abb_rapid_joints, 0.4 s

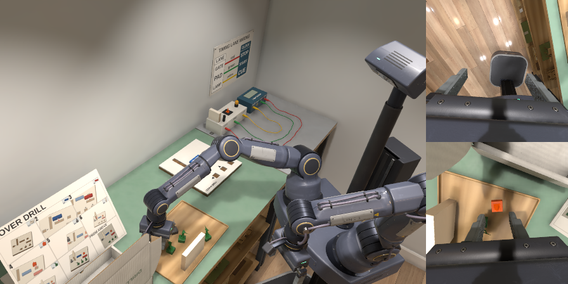R joints 7 71 17 44 -39 70 -39, 664 -202 87, 0 0 -100, 80 -60 0, 44. L joints -15 13 0 103 -20 71 23, 408 180 321, 0 0 -100, 0 -100 0, 110. Torso joints 579. Base. Camera 941 639 1236, -39 -70 -60, -90 42 10
T_ROB_R: MoveAbsJ [6.9,71.4,17.4,44.1,-39.3,69.9,-39.1], vmax, fine, tool0;
T_ROB_R: g_MoveTo 44.0;
T_ROB_L: MoveAbsJ [-15.3,13.1,0.0,102.6,-20.5,71.0,23.1], vmax, fine, tool0;
T_ROB_L: g_MoveTo 110.0;
Set_torso [579.1];
Set_base [0.0,0.0,0.0];

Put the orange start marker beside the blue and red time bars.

T_ROB_R: MoveAbsJ [8.4,75.9,17.9,43.1,-41.4,66.2,-37.8], vmax, fine, tool0;
T_ROB_L: MoveAbsJ [-15.3,13.0,0.0,102.4,-20.5,71.2,23.1], vmax, fine, tool0;
Set_torso [578.3];
Set_base [0.1,0.0,0.0];
